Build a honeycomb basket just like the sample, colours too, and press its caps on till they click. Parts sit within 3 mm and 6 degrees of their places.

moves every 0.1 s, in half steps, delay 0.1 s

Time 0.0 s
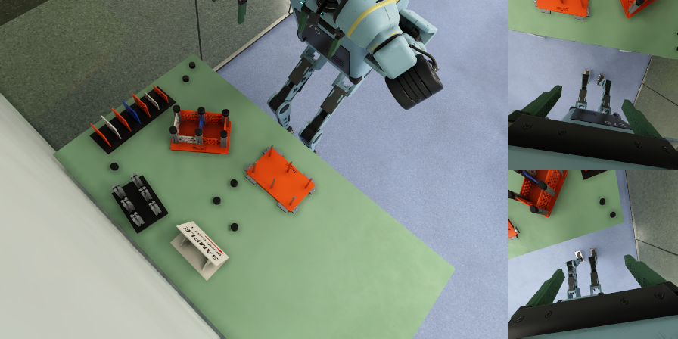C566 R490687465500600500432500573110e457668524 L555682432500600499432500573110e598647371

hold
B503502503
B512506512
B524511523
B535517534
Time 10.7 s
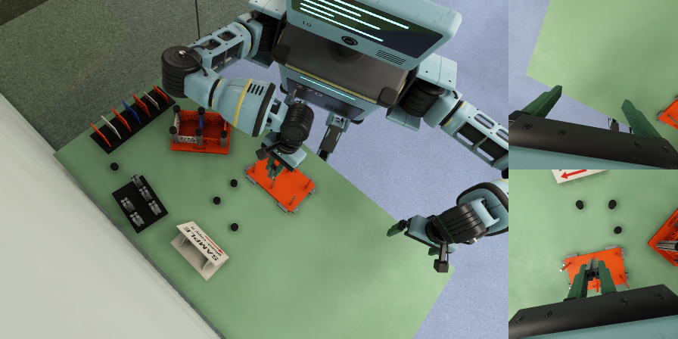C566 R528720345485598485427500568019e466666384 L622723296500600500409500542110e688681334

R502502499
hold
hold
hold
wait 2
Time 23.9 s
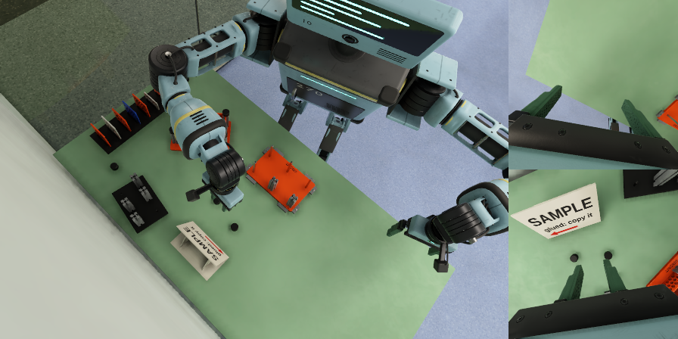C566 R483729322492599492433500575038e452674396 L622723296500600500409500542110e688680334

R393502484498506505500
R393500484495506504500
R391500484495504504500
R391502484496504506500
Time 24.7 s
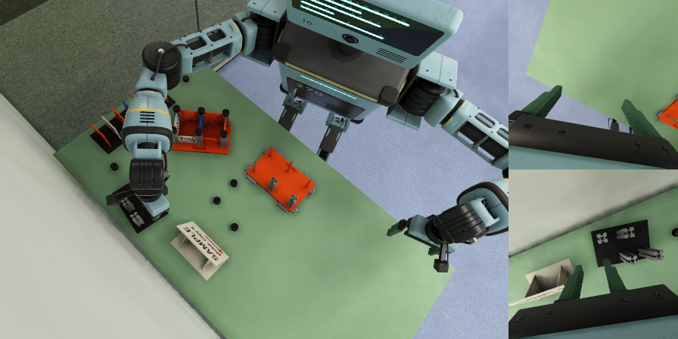C566 R435730315485598488439500579038e449679398 L622723296500600500409500542110e688680334

R456526492499502503500
R482516495
R496508497
hold
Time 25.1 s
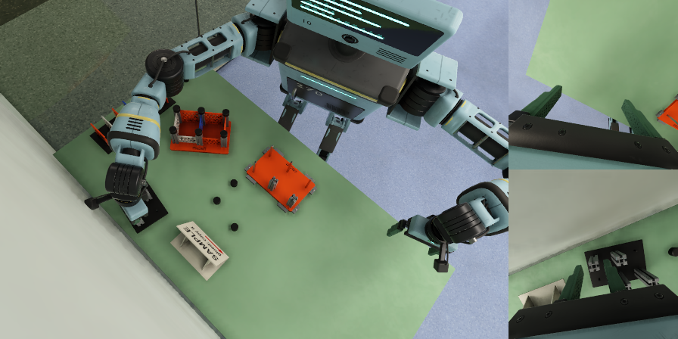C566 R426734314483598488440500580038e451681396 L622723296500600500409500542110e688680334

hold
hold
hold
hold
R501520502
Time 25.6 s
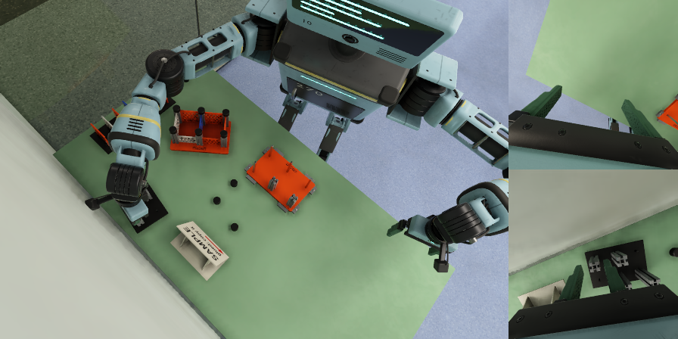C566 R426735314483598487440500580038e451682396 L622723296500600500409500542110e688680334

R501540502
R501548502
R500542500500498500500
R500524500
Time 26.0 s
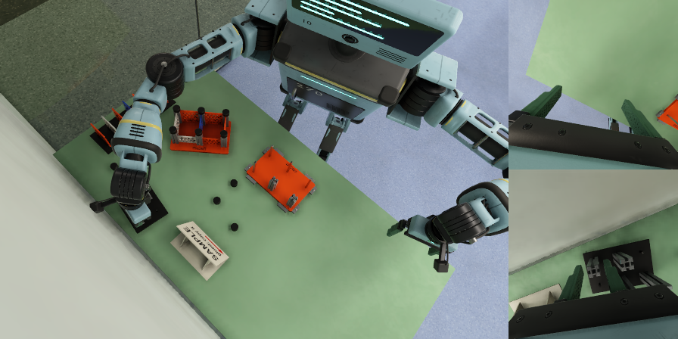C566 R426744314483598488439500579038e450686396 L622723296500600500409500542110e688680334

R500508500
hold
hold
R500498500500500500462
hold
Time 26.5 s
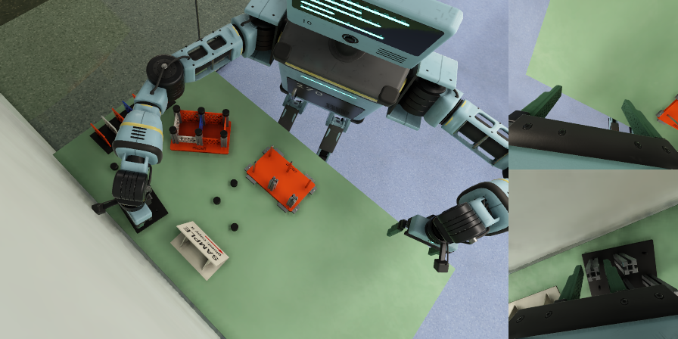C566 R426745314483598487439500579038e450686396 L622723296500600500409500542110e688680334

hold
hold
R500498500
R500480500
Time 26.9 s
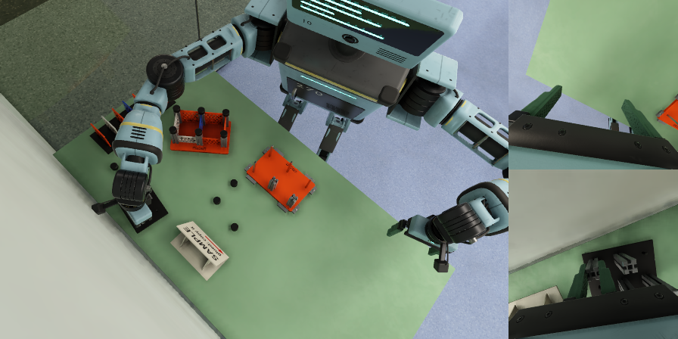C566 R426745314483598487439500579019e450686396 L622723296500600500409500542110e688680334

R503458501
R520436504
R542424509e492452517
R565432516
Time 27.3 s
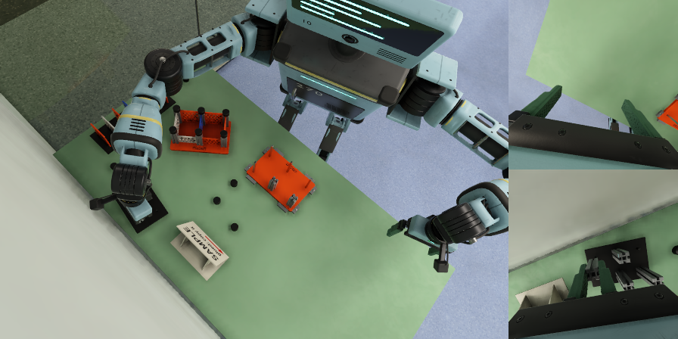C566 R431732315483598487439500579019e449679399 L622723296500600500409500542110e688680334

R584448520
R592464523501498497500
R597472523501496497500
R601482523502496499500
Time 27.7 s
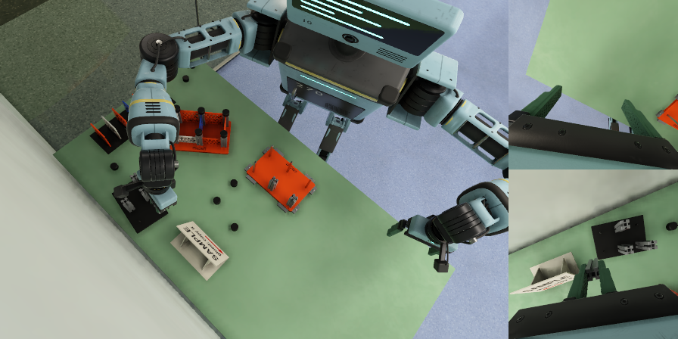C566 R448724319483598487438500578019e447674402 L622723296500600500409500542110e688680334

R602484525500496500500
R602490525499496498500
R602492525501496497500
R603494523502496499500
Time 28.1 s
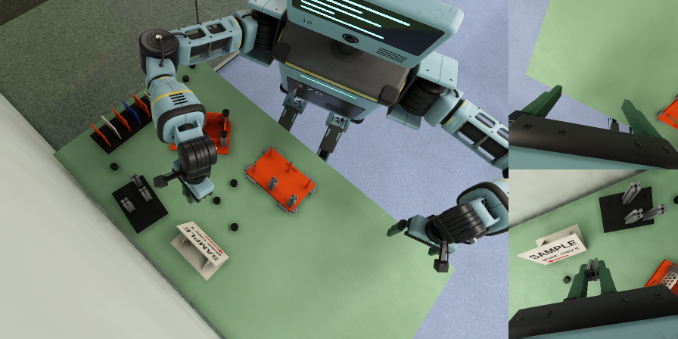C566 R473720326484598486435500576019e448671402 L622723296500600500409500542110e688680334

R603496523500496500500e520482477
R602498525499494498500
R602500525
R600500526502496499500
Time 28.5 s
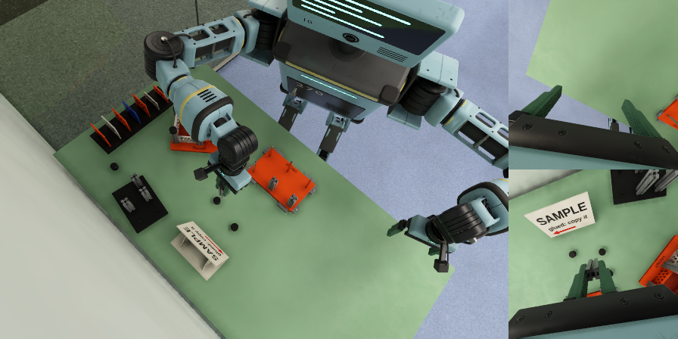C566 R496720331484598485433500574019e453668396 L622723296500600500409500542110e688680334

R600500524502496499500
R601500523500494500500
R602500525e549486458
R602500525500496500500e553486458
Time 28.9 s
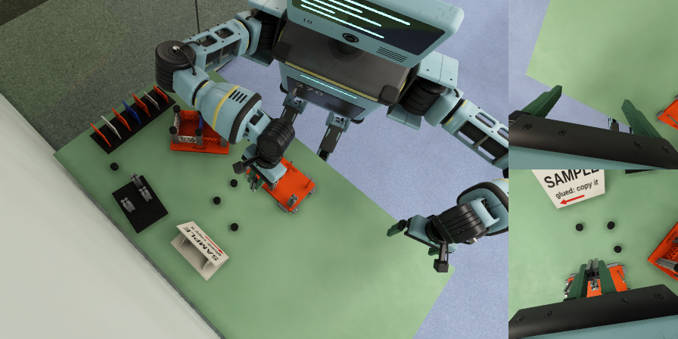C566 R518720336484598485430500572019e463665387 L622723296500600500409500542110e688680334

R602502525499496498500e561488456
R602504525501496497500e564492457
R601502523499494498500e571492458
R600506524500494500500e573492462
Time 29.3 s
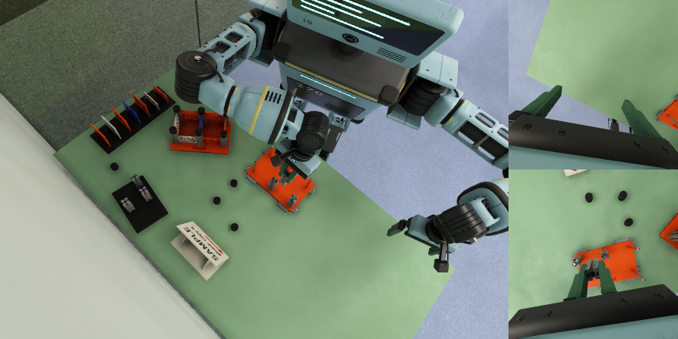C566 R541721342485598485428500569019e477663378 L622723296500600500409500542110e688680334

R595506524500496500500
R575506518
R550508512
R525506506
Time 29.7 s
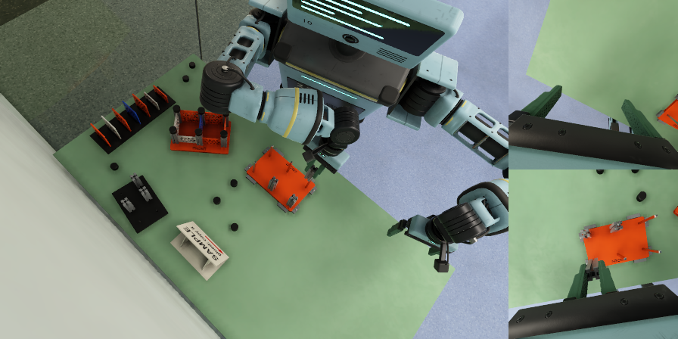C566 R556722346485598484427500568019e489662373 L622723296500600500409500542110e688680334

R507504501
hold
hold
hold
hold
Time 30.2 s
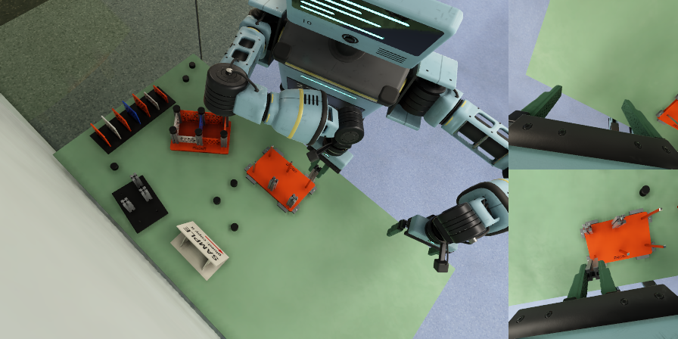C566 R558723346485598484427500568019e491663371 L622723296500600500409500542110e688680334

hold
R500508500
R500514500
R500514500501498502500
R500514500
R500524500
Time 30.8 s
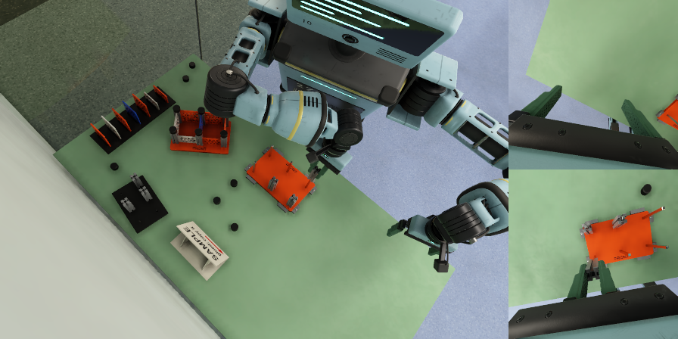C566 R558725346485598484426499567019e492664371 L622723296500600500409500542110e688680334

R501534502
R501542502
R501550502
R501554502
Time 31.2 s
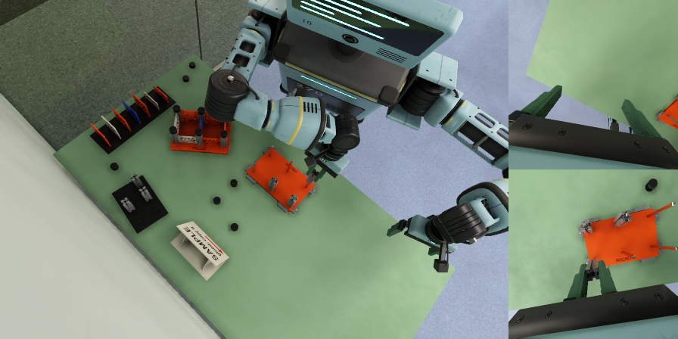C566 R558732346485598484426500567019e492667370 L622723296500600500409500542110e688680334

R501552502502500499500
R501544502
R501532502
R501518502
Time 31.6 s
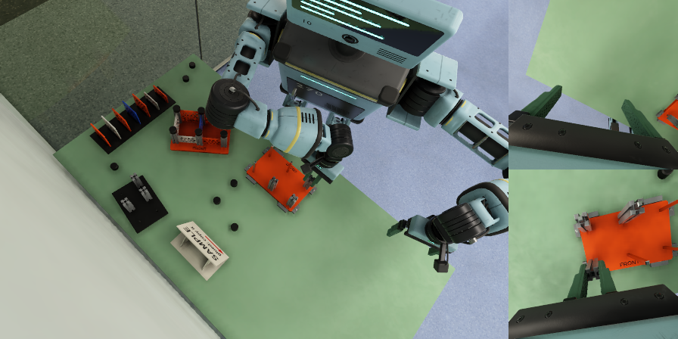C566 R558743346485598484426499568019e492674368 L622723296500600500409500542110e688680334

hold
hold
R501502502500500500518
hold
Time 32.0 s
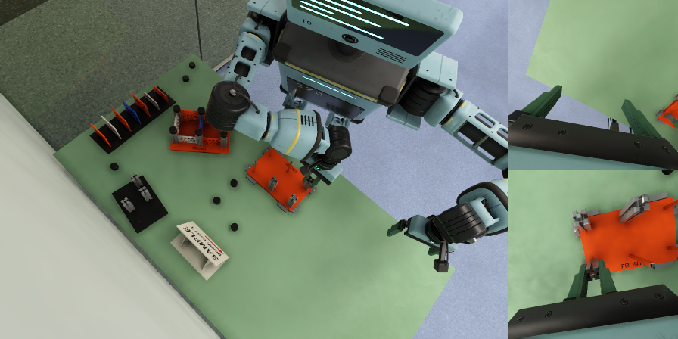C566 R558745346485598484426499568019e493675368 L622723296500600500409500542110e688680334

hold
hold
R500488500
R500466500
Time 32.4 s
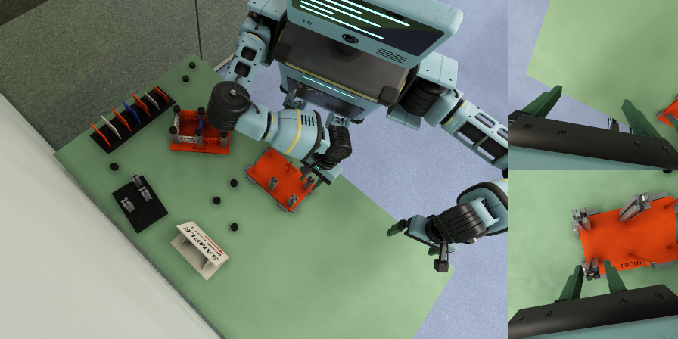C566 R558745346485598485426499567037e493675368 L622723296500600500409500542110e688680334

R485448496
R459438493
R431446490500502500500e440462532
R410466487500504500500e426478539
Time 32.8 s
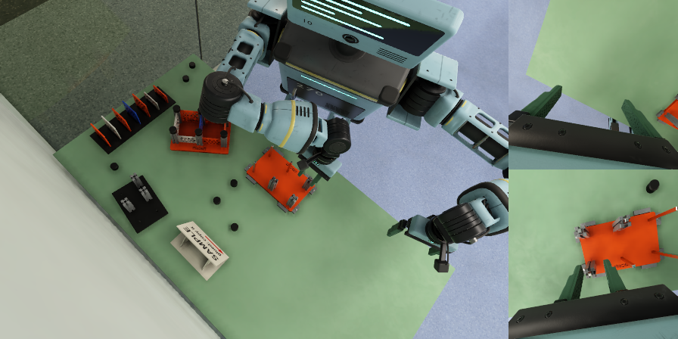C566 R552734345485598484426500568037e488670371 L622723296500600500409500542110e688680334

R398482484500504500500e416492546
R393490484502504499500
R393494484500504500500
R393498484501504502500
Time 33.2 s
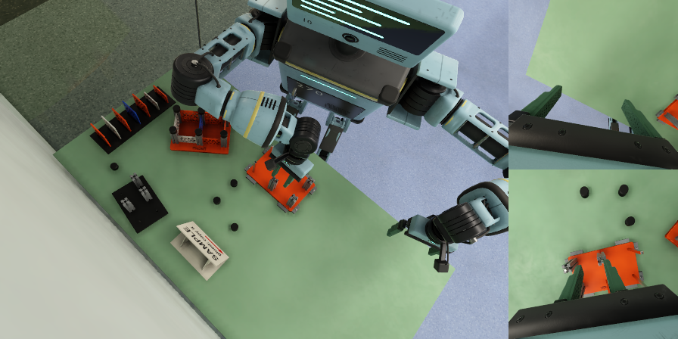C566 R527729341485598485429500570037e466667384 L622723296500600500409500542110e688680334

R393498484501504502500
R395500483500504500500
R395500483500504500500
R393500484501506502500
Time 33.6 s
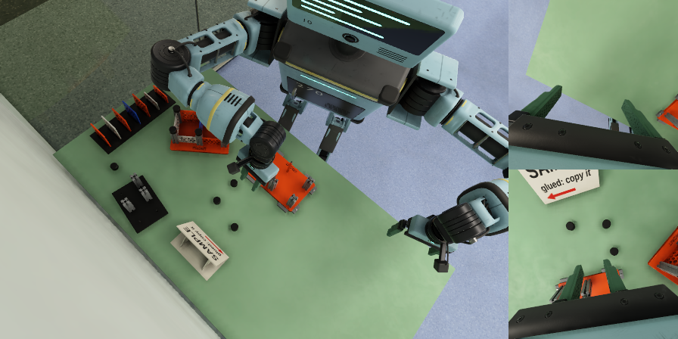C566 R503729338485598486431500572037e453670395 L622723296500600500409500542110e688680334

R393500484e463506548
R393500484500504500500e466504549
R393500484500504500500e471508542
R395500483498504501500e478508534
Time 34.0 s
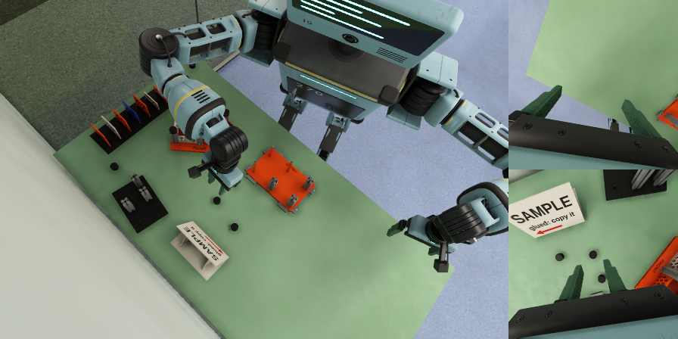C566 R480729334485598487433500574037e446672406 L622723296500600500409500542110e688680334

R396502485498504501500
R394500485500506500500
R393500484
R393502484501504502500
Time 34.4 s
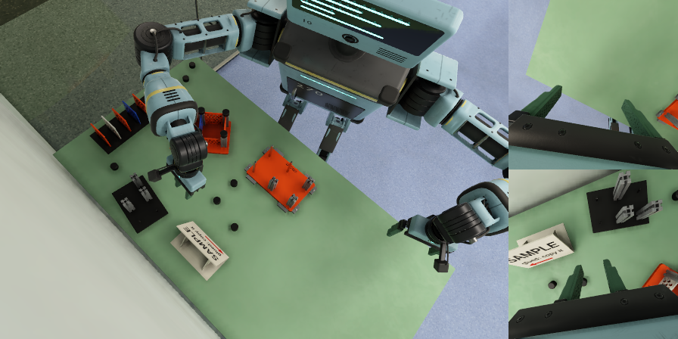C566 R459729331485598487436500577037e443673411 L622723296500600500409500542110e688680334

R395506483501504502500
R395506483498504501500
R396508485498504501500
R396514485501504502500
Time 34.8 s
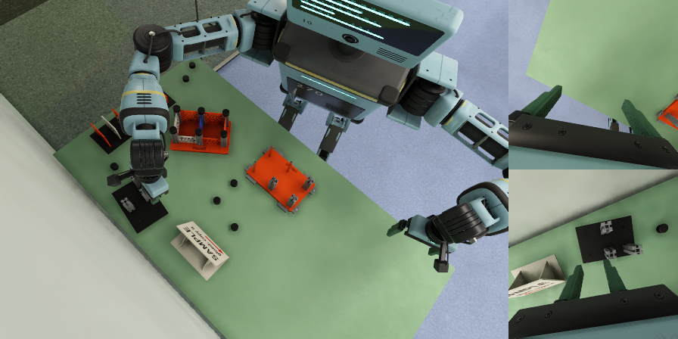C566 R433730327484598487438500579037e442677411 L622723296500600500409500542110e688680334

R412520486501504502500
R441522488
R468518493
R489508496498500501500
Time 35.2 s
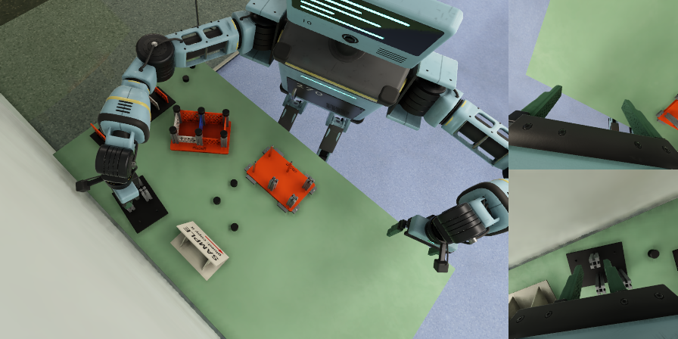C566 R418735325484598488439500580037e444680407 L622723296500600500409500542110e688680334

R499504498
hold
hold
R500500500
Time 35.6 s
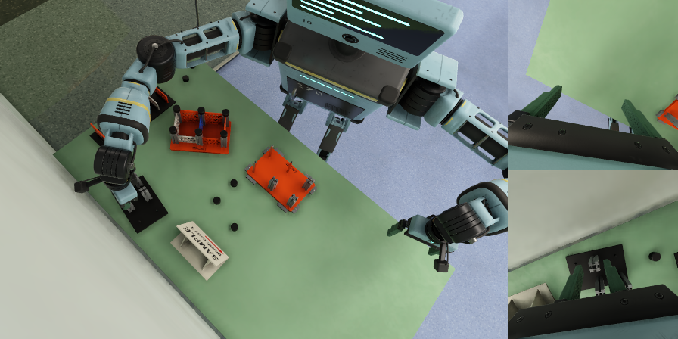C566 R418735325484598488439500580037e444680407 L622723296500600500409500542110e688680334

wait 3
E494509
E478531
E459558
E448574
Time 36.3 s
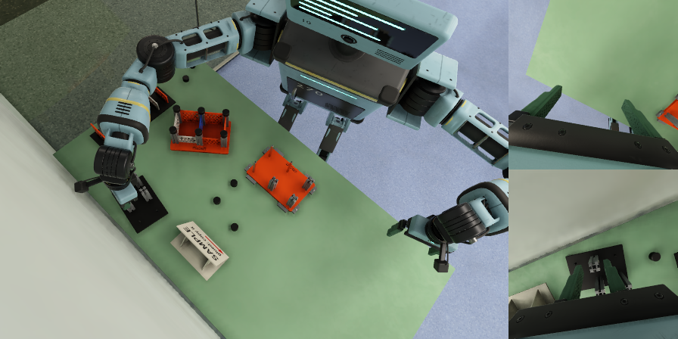C566 R418735325484598488439500580037e444680407 L622723296500600500409500542110e688680334

E452568
E469544
hold
hold
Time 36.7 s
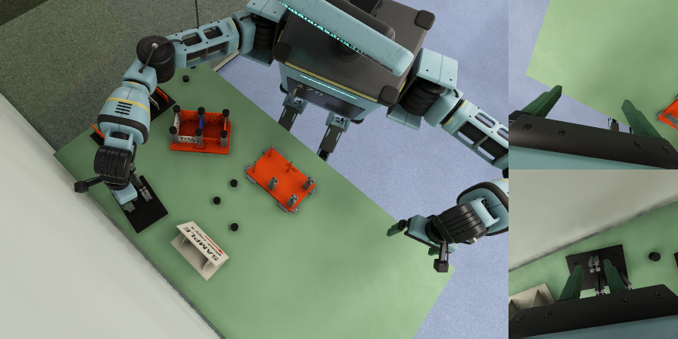C566 R418735325484598488439500580037e444680407 L622723296500600500409500542110e688680334

hold
hold
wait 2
R500520500
R500540500e500510500
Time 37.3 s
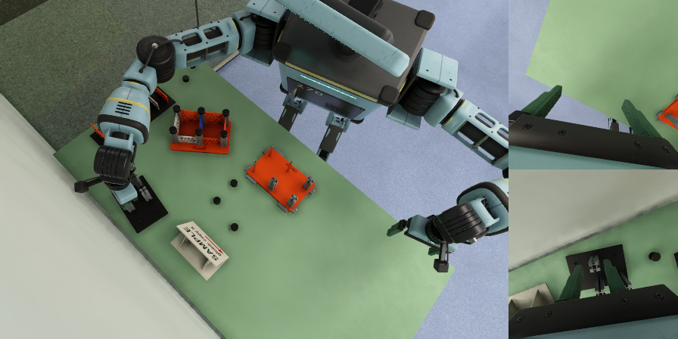C566 R418735325484598488439500580037e444680407 L622723296500600500409500542110e688680334

R498546501
R500540500
R501524502
R501508502
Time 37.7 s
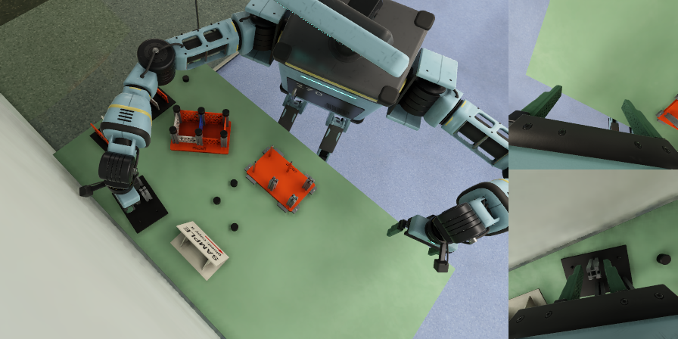C566 R418745325484598488440500580037e444684406 L622723296500600500409500542110e688680334

hold
hold
R500500500500500500463
hold
hold
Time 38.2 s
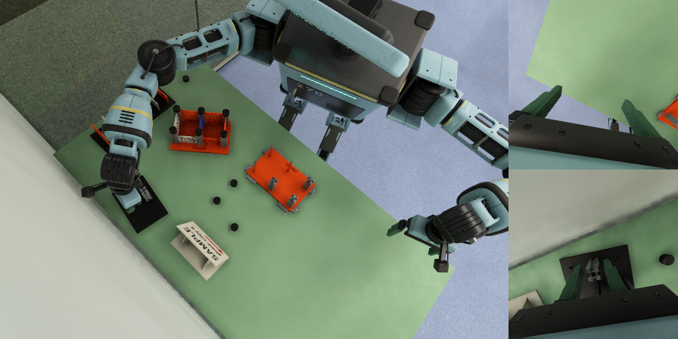C566 R418745325483598488439500580031e444684407 L622723296500600500409500542110e688680334

hold
hold
hold
R499488498
R499466498
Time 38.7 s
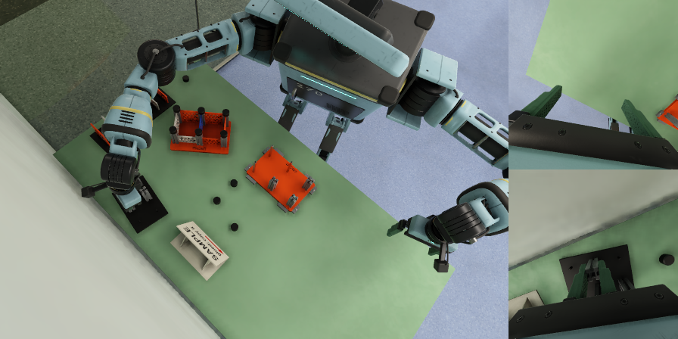C566 R418745325483598488439500580020e444684406 L622723296500600500409500542110e688680334

R507438502500508500500
R522416508500522500500
R545414515500530500500
R573428520500532500500
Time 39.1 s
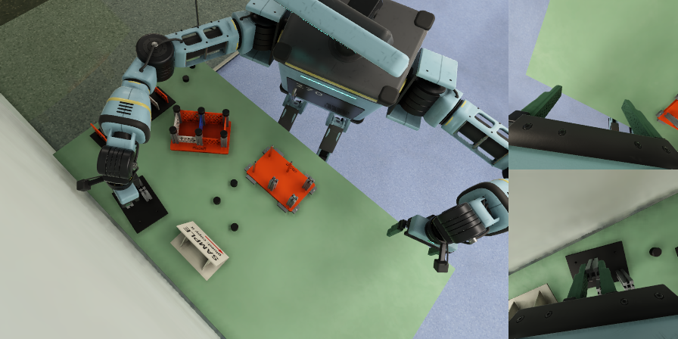C566 R422730326482598489448500586020e443676409 L622723296500600500409500542110e688680334

R590450525500534500500
R599468530502534499500
R605484531502534499500e502476509
R608494531502532499500
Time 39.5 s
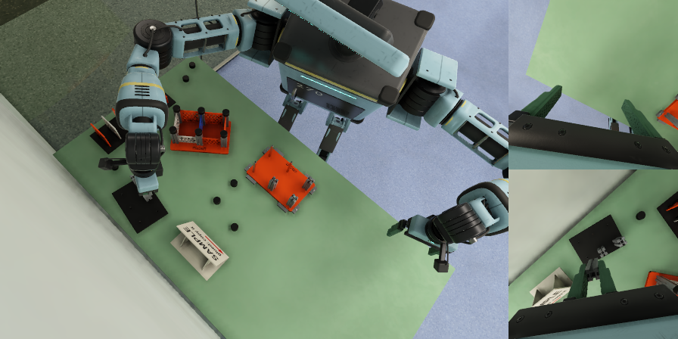C566 R442720332480598494472500596020e443670412 L622723296500600500409500542110e688680334

R608500531502532499500
R608502531502534499500
R609500530500534500500
R610500531499532498500
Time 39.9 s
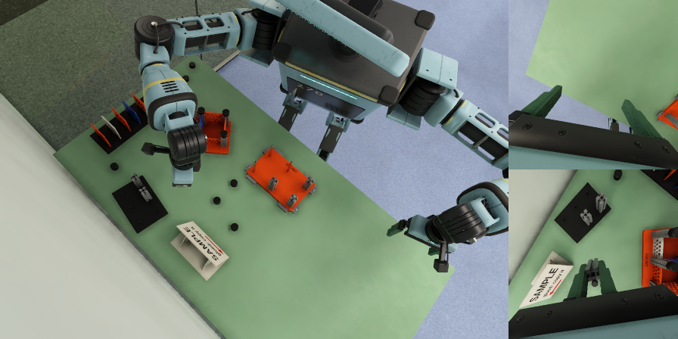C566 R462720338479598498493500600020e444668410 L622723296500600500409500542110e688680334

R609502533500532497500e525482467
R609502533502534499500
R608500531502534499500
R608500531502532499500
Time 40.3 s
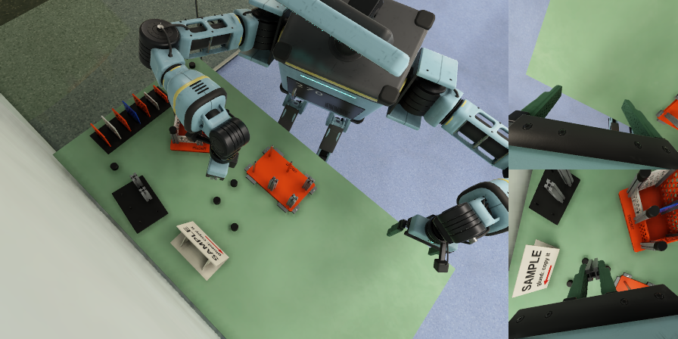C566 R489720346479598504521501598020e451664401 L622723296500600500409500542110e688680334

R608500531500532500500
R608500531500534500500e547480454
R608500531500534497500e553480454
R609502530500534497500e557484453
